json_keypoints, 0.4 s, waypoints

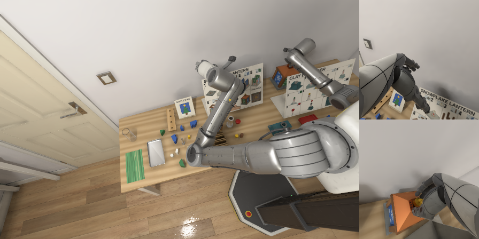R 673 -395 980, -1 -1 -100, 62 -78 0, 32, tips 15 26 134, 26 74 136, 7 75 135, -11 44 67. L 608 225 1258, 45 -53 -72, -83 -55 -11, 104, tips 9 10 133, 25 -112 135, 7 -113 135, -11 -113 131. Base. Camera 32 500 1853, 52 -3 -86, -31 -94 -15
{"right": {"points": [673.5, -394.4, 1099.5, 656.6, -374.6, 979.5, 689.1, -415.6, 979.5], "thumb": [14.6, 26.1, 134.0], "index": [25.6, 74.4, 135.7], "middle": [6.7, 75.0, 134.9], "ring": [-10.6, 43.7, 66.8]}, "left": {"points": [553.5, 288.2, 1344.4, 556.5, 191.0, 1250.9, 658.6, 259.4, 1264.8], "thumb": [8.8, 9.9, 133.1], "index": [24.9, -112.5, 134.8], "middle": [6.5, -112.6, 135.3], "ring": [-11.4, -113.2, 131.3]}, "base": [0.0, 0.0, 0.000]}

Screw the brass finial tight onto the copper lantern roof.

{"right": {"points": [672.4, -396.8, 1100.3, 646.3, -394.8, 980.3, 698.5, -398.6, 980.3], "thumb": [14.8, 26.5, 133.8], "index": [25.5, 74.8, 135.7], "middle": [6.7, 74.4, 134.9], "ring": [-10.6, 43.6, 70.5]}, "left": {"points": [552.8, 286.9, 1345.1, 555.9, 189.8, 1251.3, 657.9, 258.3, 1265.4]}, "base": [-0.1, -0.1, 0.000]}
